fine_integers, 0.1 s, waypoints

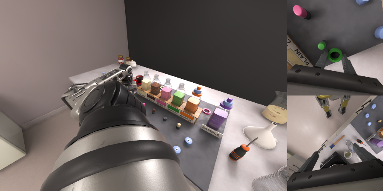R 340 -72 380, 0 0 -100, 0 100 0, 110. L 120 640 30, 0 0 -100, -99 13 0, 43. Base. Head 74 37. Camera 64 84 463, 22 77 -60, 96 -28 0
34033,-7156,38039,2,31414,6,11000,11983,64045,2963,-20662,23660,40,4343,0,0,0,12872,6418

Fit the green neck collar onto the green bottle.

34004,-7057,38017,2,31414,10,11000,12925,63388,8324,-22308,22095,29,3347,-2,2,3,12848,6415
